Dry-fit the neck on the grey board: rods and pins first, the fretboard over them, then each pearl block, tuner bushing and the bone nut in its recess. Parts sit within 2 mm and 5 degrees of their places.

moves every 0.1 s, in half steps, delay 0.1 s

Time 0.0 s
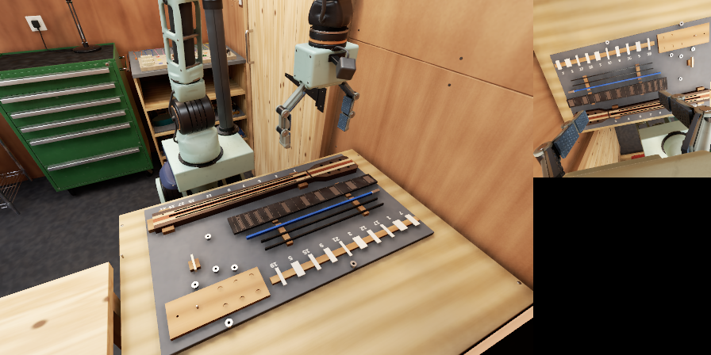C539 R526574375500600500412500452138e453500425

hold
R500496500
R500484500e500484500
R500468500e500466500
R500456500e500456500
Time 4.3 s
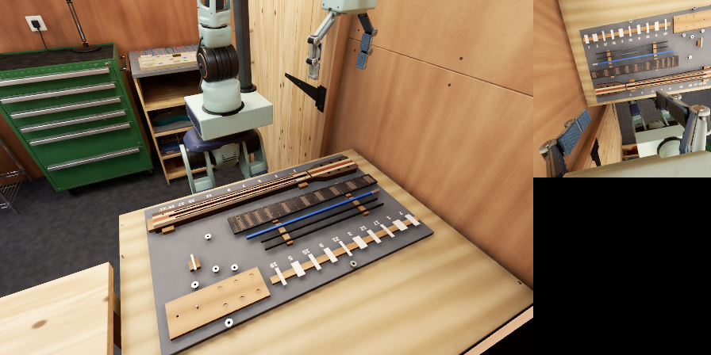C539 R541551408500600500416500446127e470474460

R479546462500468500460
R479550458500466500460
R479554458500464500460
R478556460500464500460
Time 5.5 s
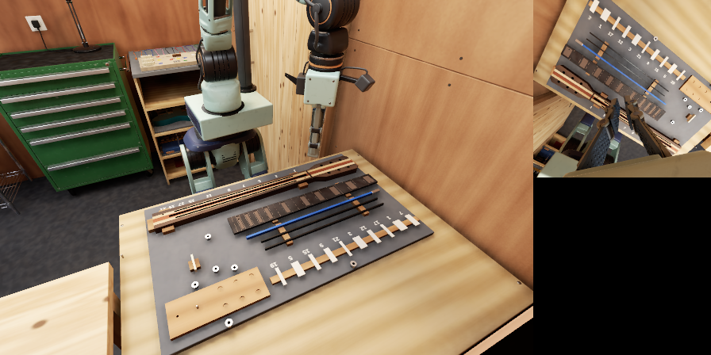C539 R528587383500600500480500402013e474479442

R485562469498464499500
R484562471498464499500
R486564472497464501500
R488564473498464499500
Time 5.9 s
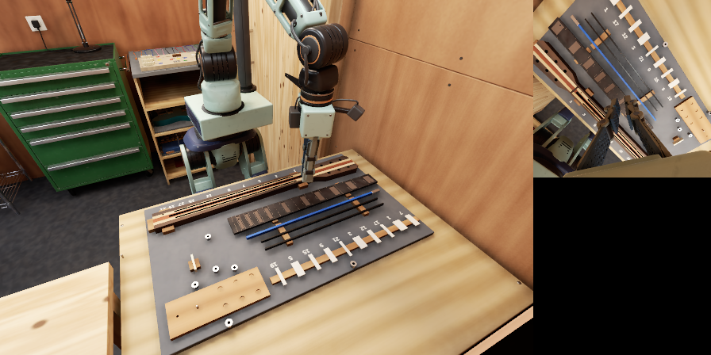C539 R524601376500600500507500400013e475483433

R488564477500464500500
R489562480500466500500
R492552483498470499500
R494542489498474499500
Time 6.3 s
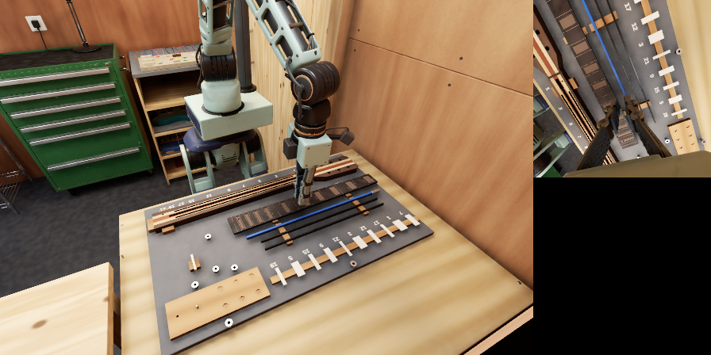C539 R522615371500600500533500405013e476489422

R496528494500484500500
R497518497500492500500
R499508497
hold
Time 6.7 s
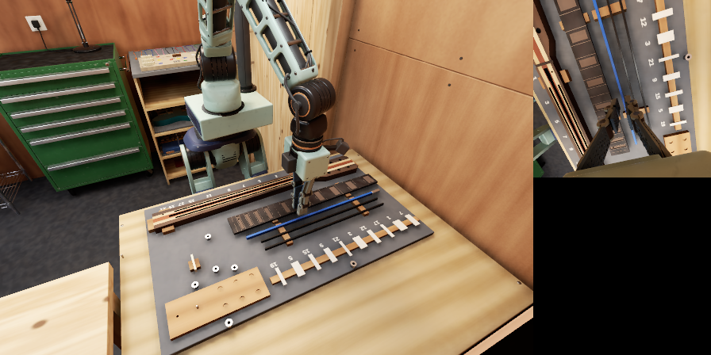C539 R521621370500600500543500410013e476492418

hold
R517504510
R536508518
R555514524497500501500
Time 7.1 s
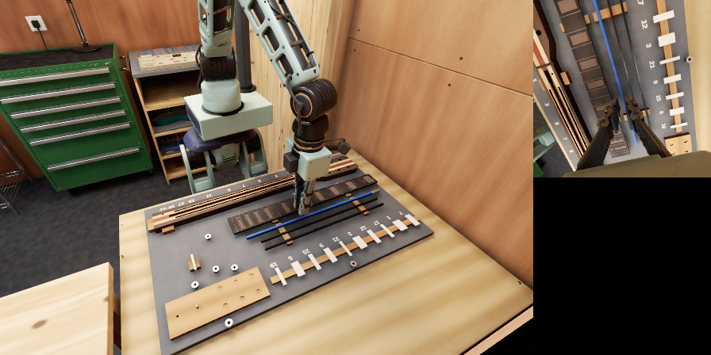C539 R524621371500600500543500410013e477492418

R562518527
R556526527
R541532520
R523530512
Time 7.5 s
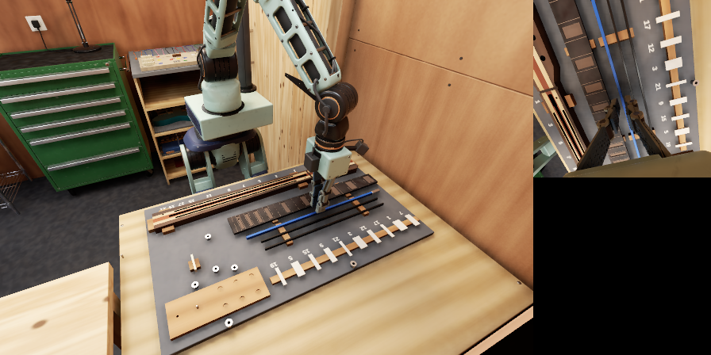C539 R536626377500600499543499410014e485495417

R509522504
hold
hold
R498500499
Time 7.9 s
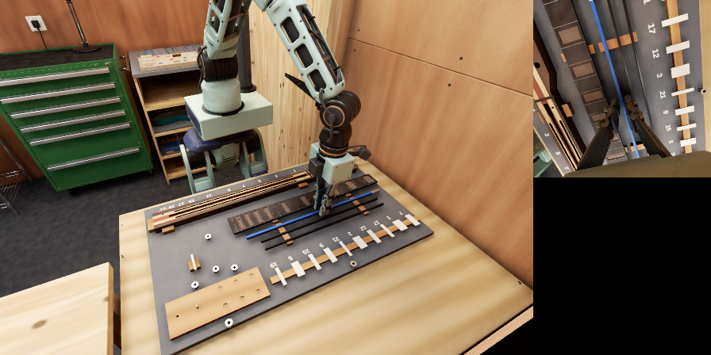C539 R538630378500600499543499410013e489498416

hold
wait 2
R500500500500500500487
hold
hold
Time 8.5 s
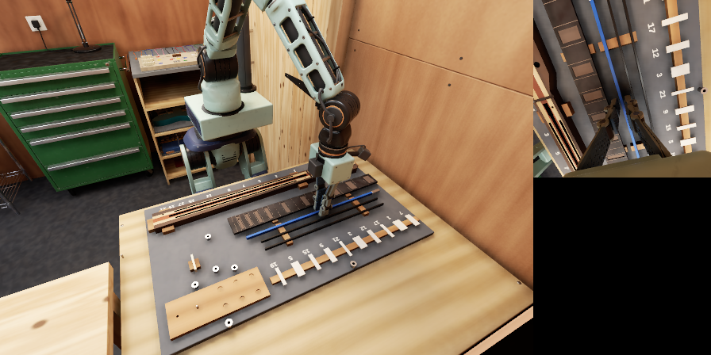C539 R538630378500600499543499410013e488498416

hold
hold
hold
R500494500
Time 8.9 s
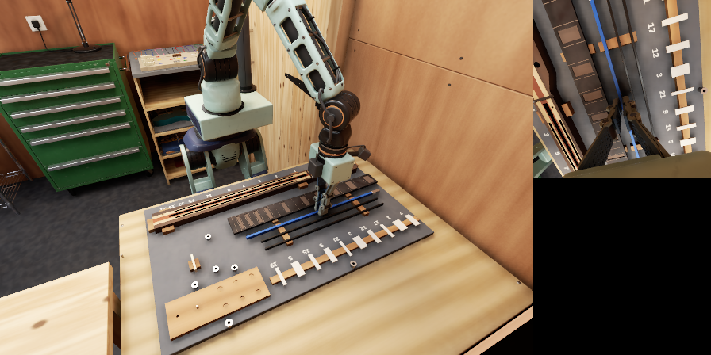C539 R538630378500600499543499410005e488498416

R500482500
R489468504
R472462509
R449468517
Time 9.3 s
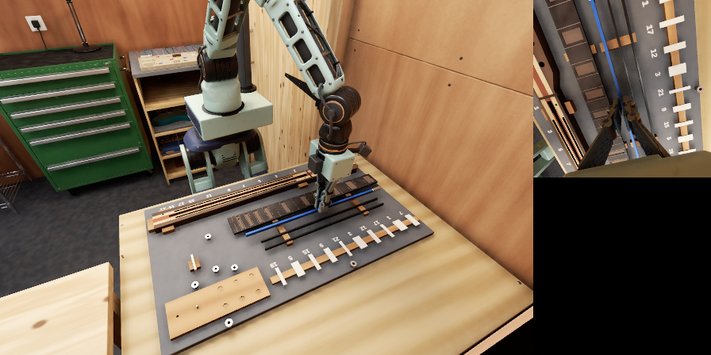C539 R537626378500600499543499410005e487496417

R428476520501500498500
R410486526
R402494529
R402498529502500501500
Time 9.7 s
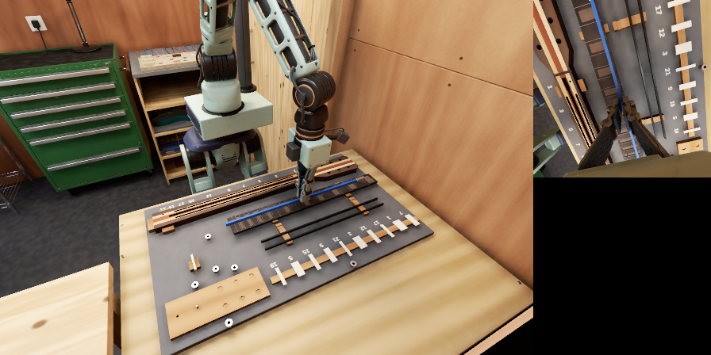C539 R522621382501600499543498410005e477488424

R404500530
R405502528503500499500
R407504527
R417506525
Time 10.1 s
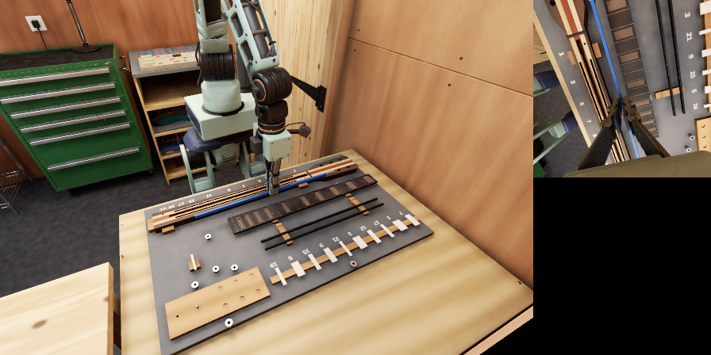C539 R501621388502600499543499410005e467482432

R432508520
R451512516
R470514509
R485510504
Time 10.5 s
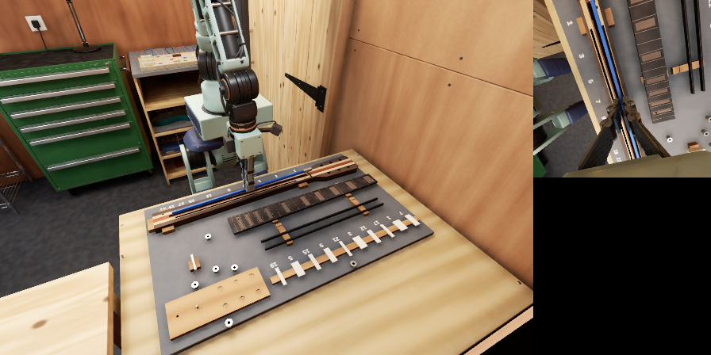C539 R486623393502600500543499410005e461480435

R495504502
hold
hold
R503506499
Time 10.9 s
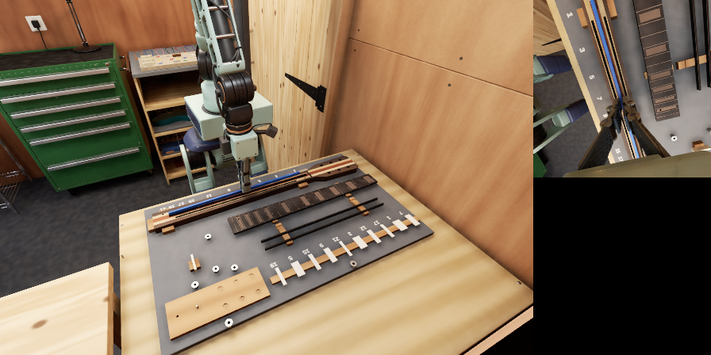C539 R484625393502600500543499410005e460481435

R503510499501498498500
R500508500
R499504502
R500504500499500502500
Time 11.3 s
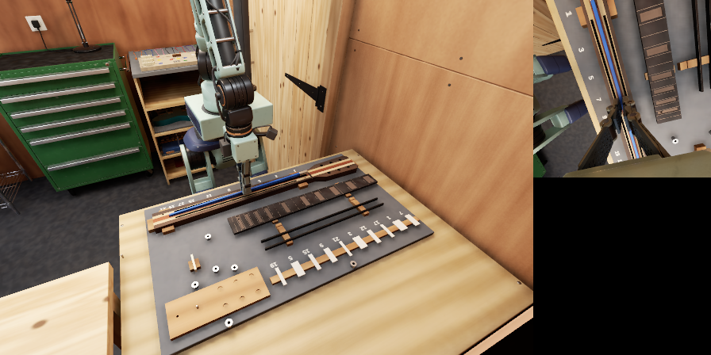C539 R484626393503600500544499410005e460481433

R498506499
R500508500498500504500
R500508500
R502504501499500502500
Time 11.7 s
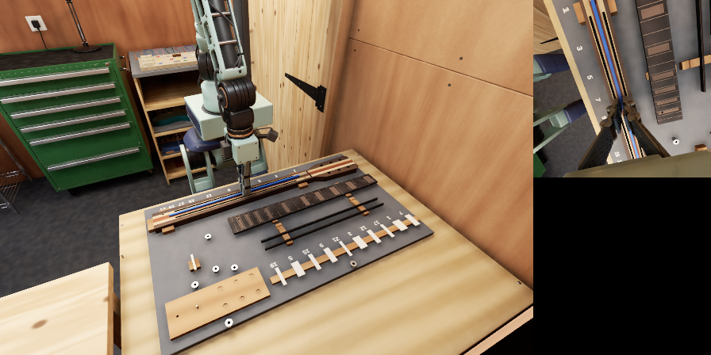C539 R484628393501600500544499410005e462482432

hold
hold
R500500500500500500510
R500500500500500500507
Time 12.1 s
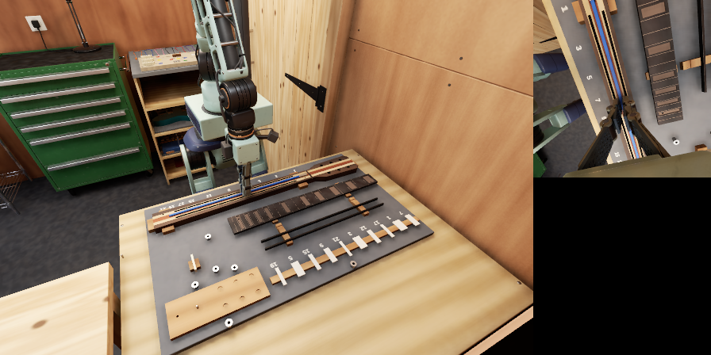C539 R484628393500600499544499410005e462482431

hold
R500502500
hold
hold
R500490500
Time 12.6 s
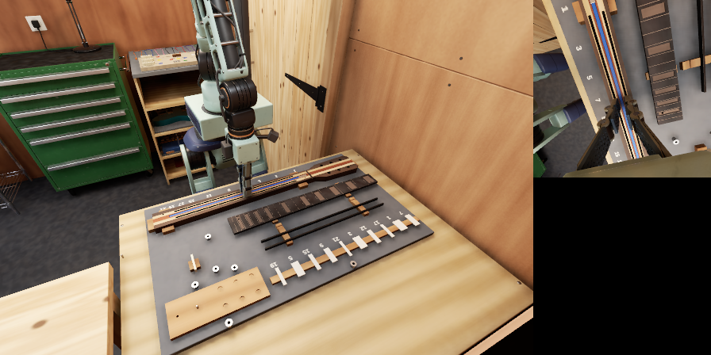C539 R484628393500600499544499410013e462482432

R503478497
R522474486
R542478468
R563486451
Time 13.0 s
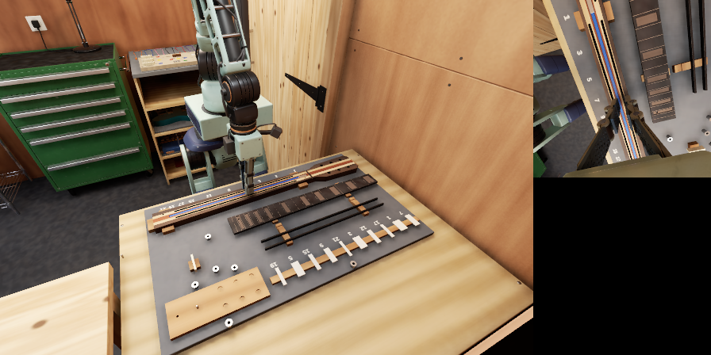C539 R487624391500600499544499410013e462481434

R577492440
R584498434
R584502434
R583504436
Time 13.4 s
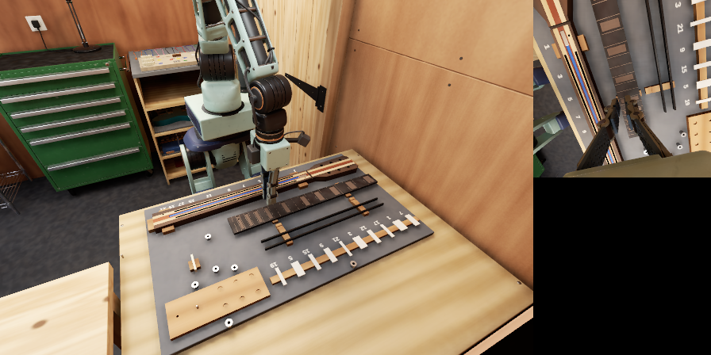C539 R504622378500600500544500410013e468485426

R579508439
R567514448
R552518462
R533518475
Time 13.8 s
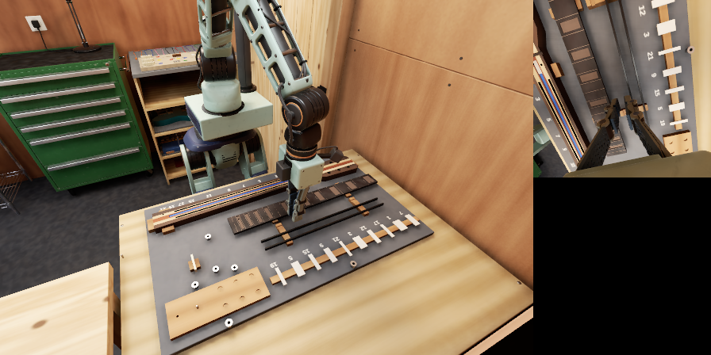C539 R520624366500600500543500410013e476494415

R517516486
R507510494
hold
hold
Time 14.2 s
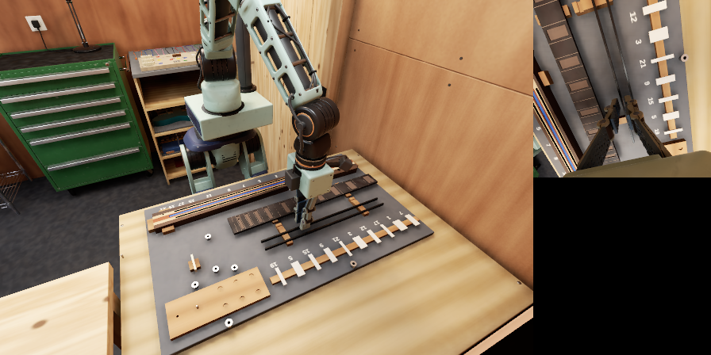C539 R523627364500600500543500410013e479498411

hold
R497506501
R497512501
R500516500
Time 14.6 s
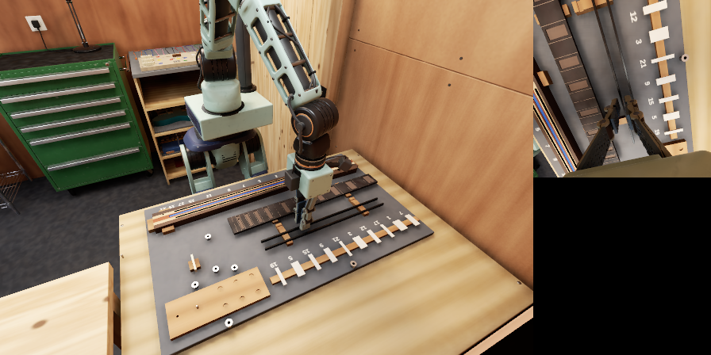C539 R523628364501600499543499410013e479498411

R500514500
R500508500
hold
hold
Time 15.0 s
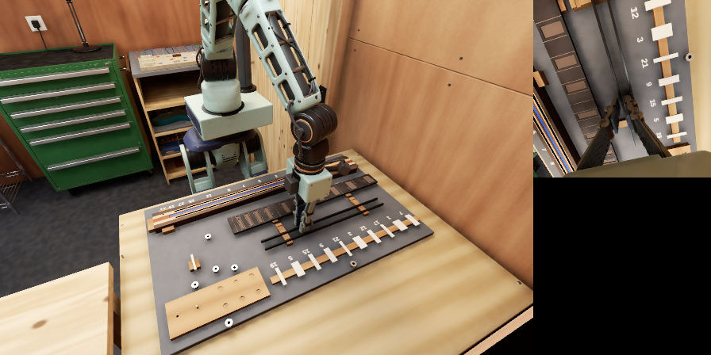C539 R523630364500600500543499410013e480499410

R500500500500500500487
hold
hold
hold
hold
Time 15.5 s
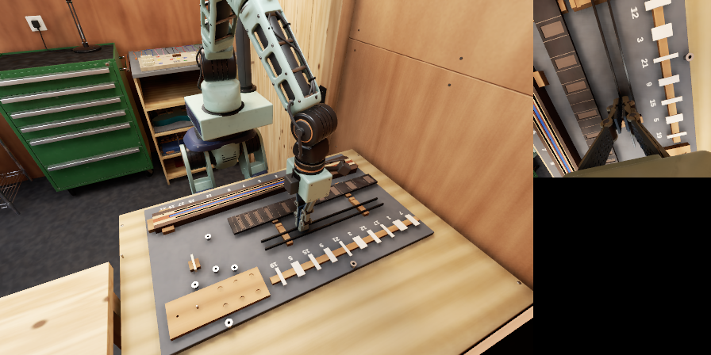C539 R523630364500600500543499410003e480499410

hold
R500498500
R500488500
R497476501
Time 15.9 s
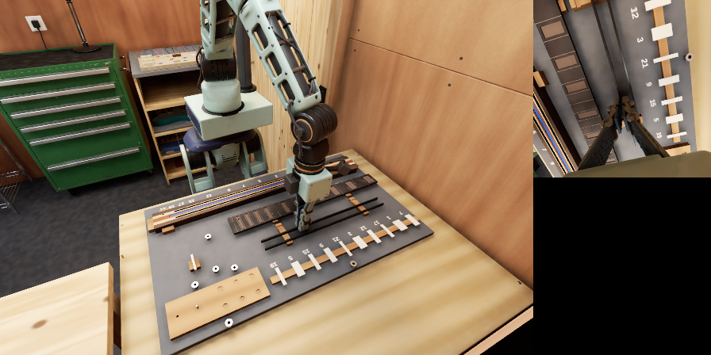C539 R523630364500600500543499410003e480499410

R480468506
R460468515
R437474523
R423484530501500498500
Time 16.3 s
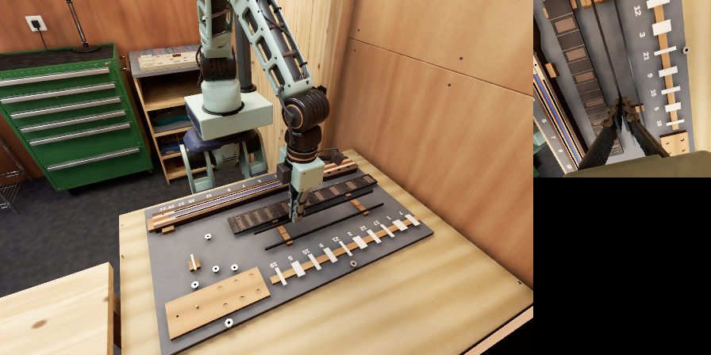C539 R517624366501600499543499410003e476495414

R413492534
R408498534
R408500536
R408500536503500499500
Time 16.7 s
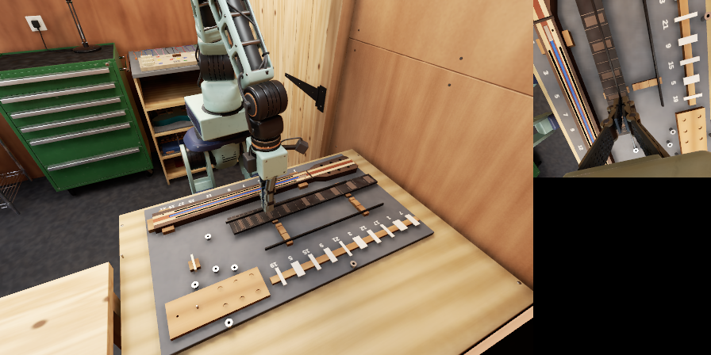C539 R498622373502600499543498410003e466488422

R408500536
R410502535
R413504534
R416506531
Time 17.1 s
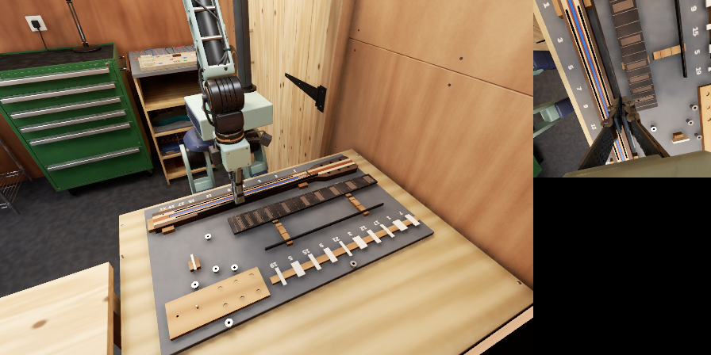C539 R478623381503600500544499410003e457483429

R430508526
R445512521
R466514513500500500500
R482514507
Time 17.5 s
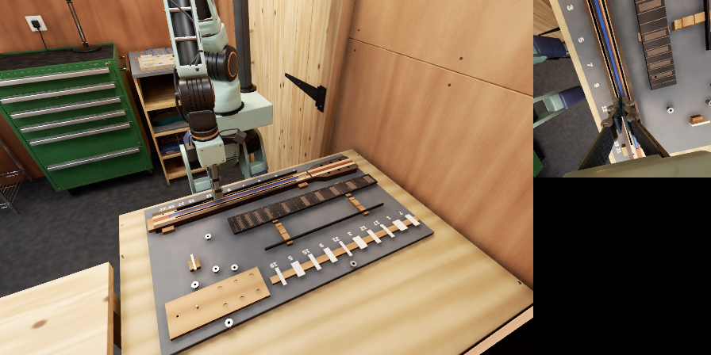C539 R464625386502600500544499410003e451482433

R490508502
hold
R500500500
hold
hold
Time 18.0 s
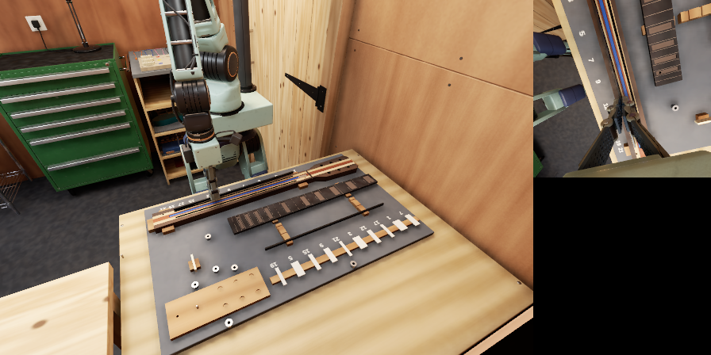C539 R462626387502600500544499410003e450482432

hold
R500504500501502498500
R500508500
R500508500502500501500
R499506502
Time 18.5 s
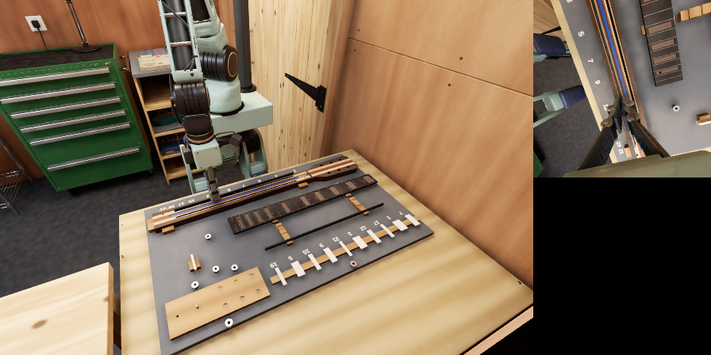C539 R462627387503600500543499410003e450483432

R500506500
R499506497500500500500
R499504497499500502500
R500502500
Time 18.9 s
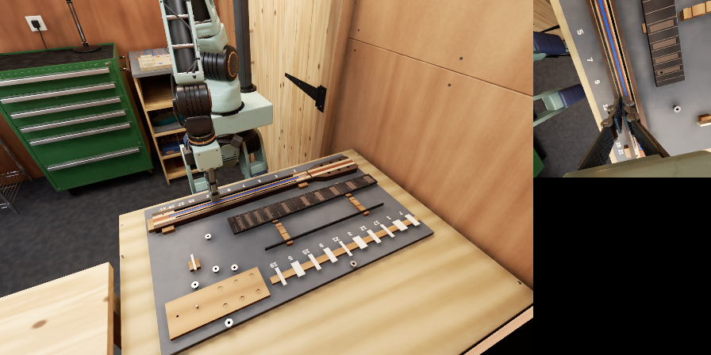C539 R462628386502600501543500410003e450483430

R500500500497500501500
hold
hold
R500500500502500501510
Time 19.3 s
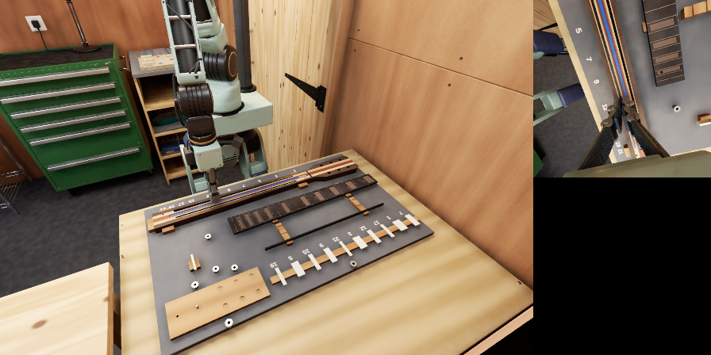C539 R462628386501600499543499410003e451483431

R500500500500500500507
hold
hold
hold
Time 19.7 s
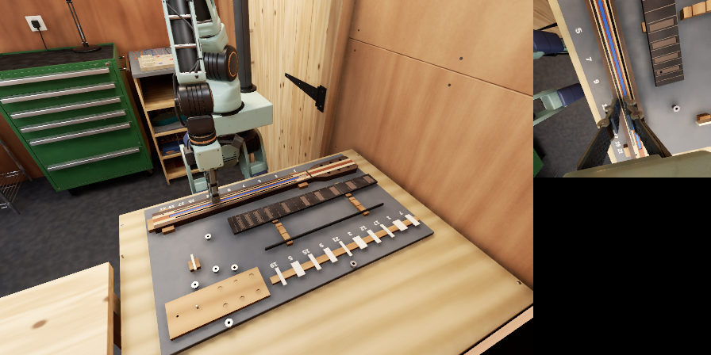C539 R462628386501600499543499410013e451483431

hold
R501490503
R504478500
R522472490
R545476478
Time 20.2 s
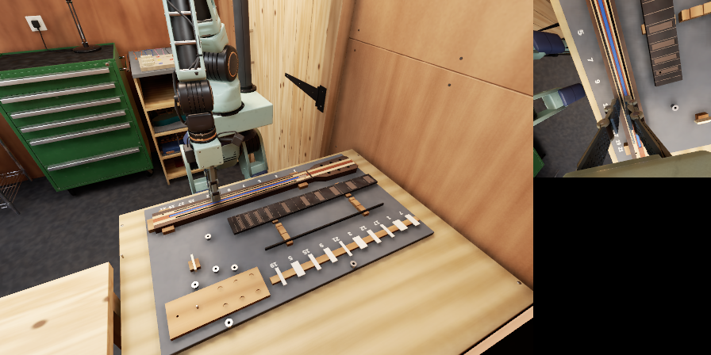C539 R463626386501600499543499410013e451482433

R569484467
R584492463
R590496459
R595500459
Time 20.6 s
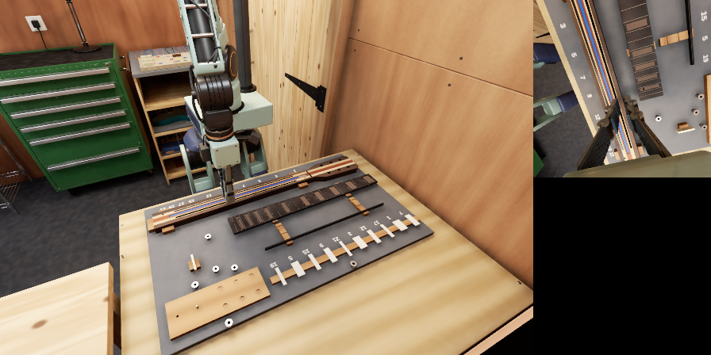C539 R476622380500600499543499410013e456482431

R596500457
R596500457
R596502457
R596504457
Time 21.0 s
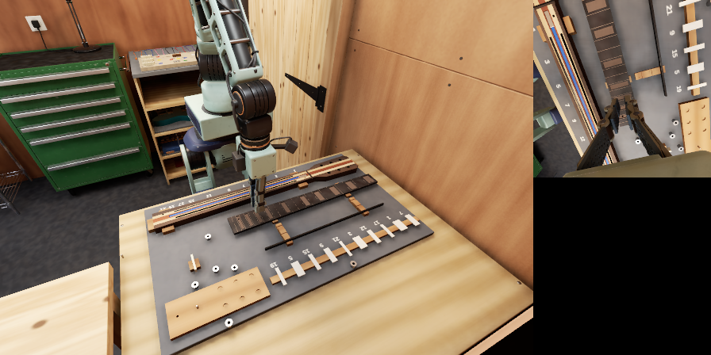C539 R497621371500600500543500410013e465487422

R593506458
R587508462498500499500
R571514468
R555518474
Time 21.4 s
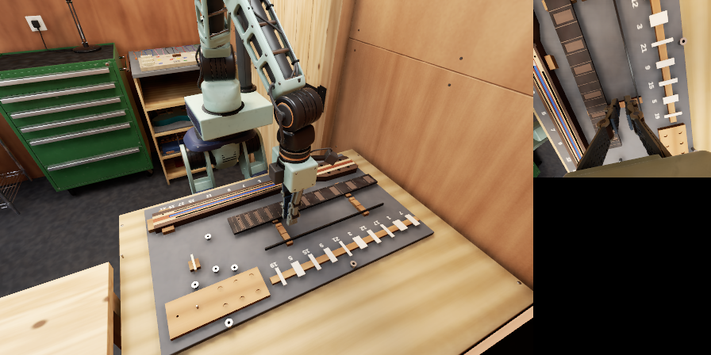C539 R517623362500600500543500410013e475495413

R535520485
R518518493
R506510496
hold
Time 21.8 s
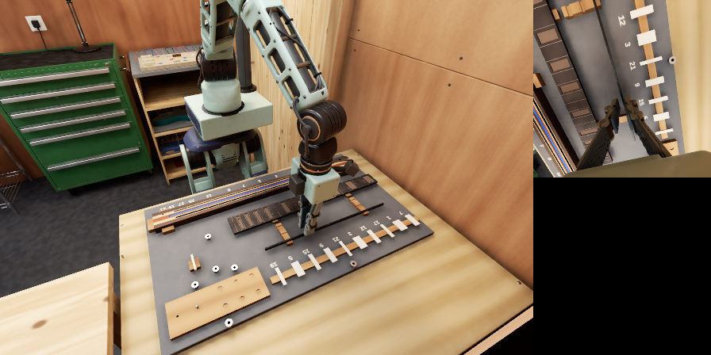C539 R526627359500600499543499410013e480501409

hold
hold
R500506500
R500512500
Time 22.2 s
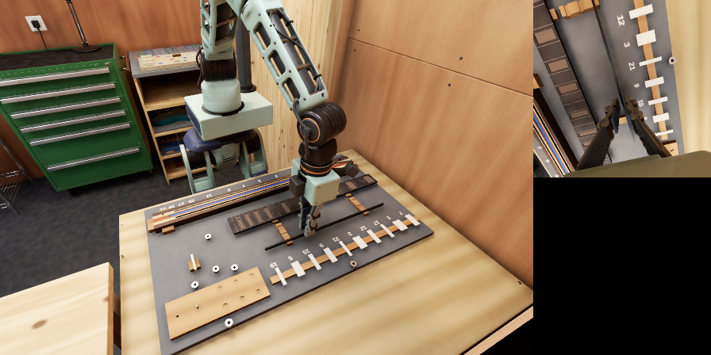C539 R526627358501600499543499410013e480501409

R500516500
R500514500
R500508500
hold
